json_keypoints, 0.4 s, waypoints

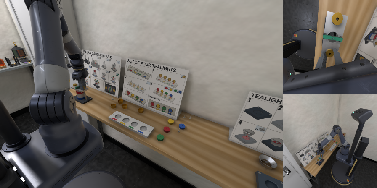R 365 305 117, 0 0 -100, 88 47 0, 25. Base. Camera -91 -452 535, 73 46 -51, 54 -84 1
{"arm": {"points": [365.0, 305.5, 236.5, 344.8, 294.9, 116.5, 384.9, 316.0, 116.5]}, "base": [0.0, 0.0, 0.000]}

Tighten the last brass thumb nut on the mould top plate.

{"arm": {"points": [364.8, 306.3, 236.0, 354.8, 308.8, 116.0, 374.3, 303.4, 116.0]}}
